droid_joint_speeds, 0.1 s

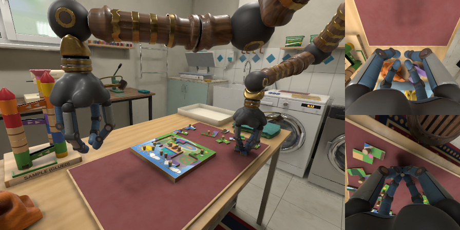R joints 82 63 -136 127 40 -77 7, 347 -277 43, 0 0 -100, 54 84 0, 9, tips 0 -14 180, 14 0 181, 0 15 181, -15 0 180. L joints -50 63 93 97 -63 -91 -16, 657 246 181, 0 0 -100, -84 -54 0, 22, tips 0 20 179, 21 0 179, 0 -21 179, -21 0 179. Torso joints 480. Camera 261 460 388, 51 -80 -30, -84 -54 3

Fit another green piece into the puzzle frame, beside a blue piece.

[0.00, 0.02, 0.03, 0.05, 0.03, -0.03, 0.01, 1.00, 0.000, 0.039, -0.019, -0.061, 0.000, -0.028, 0.000, -0.061, -0.028, 0.050, 0.000, -0.029, 0.00, 0.00, 0.00, 0.00, 0.00, 0.00, 0.00, 0.89, 0.000, 0.000, 0.000, 0.000, 0.000, 0.000, 0.000, 0.000, 0.000, 0.000, 0.000, 0.000, 0.000]
